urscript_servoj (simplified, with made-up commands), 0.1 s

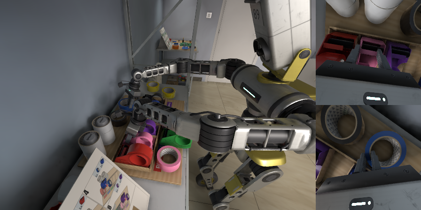R joints 79 40 -81 57 87 -67 -14, 630 -304 58, 30 17 -94, 49 -87 0, 17. L joints 94 1 -108 55 89 -60 40, 609 -28 75, 36 -11 -93, -30 -95 -1, 49. Torso joints 452. Base. Camera 524 447 605, -8 -80 -59, -100 10 1
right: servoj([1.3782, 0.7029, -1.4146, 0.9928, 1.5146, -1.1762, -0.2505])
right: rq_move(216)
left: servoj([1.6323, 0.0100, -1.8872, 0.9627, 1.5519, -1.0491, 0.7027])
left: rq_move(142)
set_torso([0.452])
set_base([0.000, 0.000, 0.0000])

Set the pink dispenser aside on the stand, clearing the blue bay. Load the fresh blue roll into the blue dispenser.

right: servoj([1.4150, 0.7340, -1.3882, 1.0363, 1.5377, -1.2290, -0.2546])
right: rq_move(255)
left: servoj([1.6773, 0.0211, -1.8825, 0.9869, 1.5823, -1.0734, 0.7020])
left: rq_move(185)
set_base([0.000, 0.000, -0.0004])
